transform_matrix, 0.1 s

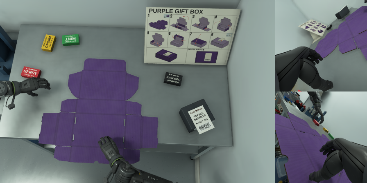R 408 6 887, 22 26 -94, 60 72 34, 60, tips 13 3 105, 18 76 105, 3 75 106, -10 77 102, -24 78 91. L 575 382 900, 18 -26 -95, -64 70 -32, 59, tips 13 -3 104, 18 -75 105, 3 -75 105, -10 -76 102, -23 -77 91. Base. Camera 262 -182 2160, 33 10 -94, 29 -96 1
right matrix: -0.766 0.604 0.220 0.408 0.643 0.721 0.260 0.006 -0.002 0.341 -0.940 0.887; gripper: 0.060; thumb: 0.013 0.003 0.105; index: 0.018 0.076 0.105; middle: 0.003 0.075 0.106; ring: -0.010 0.077 0.102; little: -0.024 0.078 0.091
left matrix: -0.745 -0.642 0.179 0.575 -0.665 0.698 -0.263 0.382 0.044 -0.315 -0.948 0.900; gripper: 0.059; thumb: 0.013 -0.003 0.104; index: 0.018 -0.075 0.105; middle: 0.003 -0.075 0.105; ring: -0.010 -0.076 0.102; little: -0.023 -0.077 0.091
base: 0.000 0.000 0.000

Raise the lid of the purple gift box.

right matrix: -0.766 0.604 0.220 0.408 0.643 0.720 0.260 0.006 -0.001 0.341 -0.940 0.887; thumb: 0.013 0.004 0.105; middle: 0.003 0.075 0.105; ring: -0.010 0.076 0.102; little: -0.024 0.078 0.090
left matrix: -0.844 -0.498 0.198 0.590 -0.536 0.783 -0.317 0.391 0.003 -0.373 -0.928 0.899; gripper: 0.060; index: 0.018 -0.076 0.105
